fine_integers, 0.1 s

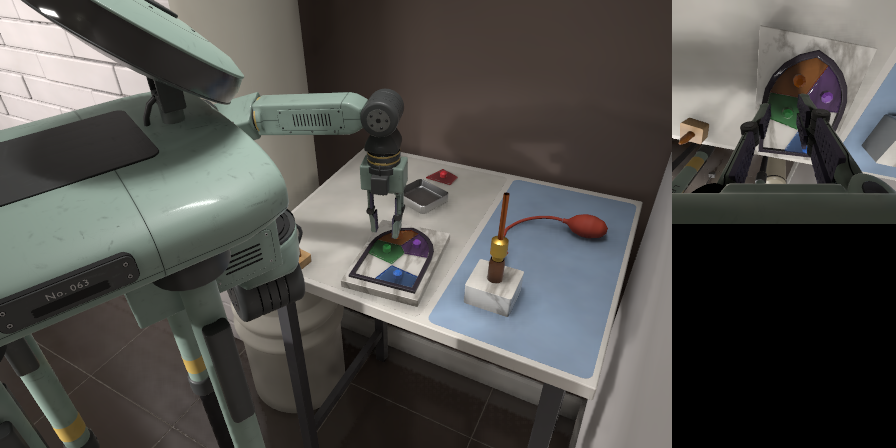R 538 78 77, 0 0 -100, 64 -77 0, 34. Base. Camera 11 -615 698, 42 70 -58, 83 -55 -7
53780,7780,7683,29528,10665,27,3370,0,0,0

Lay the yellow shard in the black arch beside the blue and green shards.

56954,12281,8583,30831,5914,22,3377,1,2,0
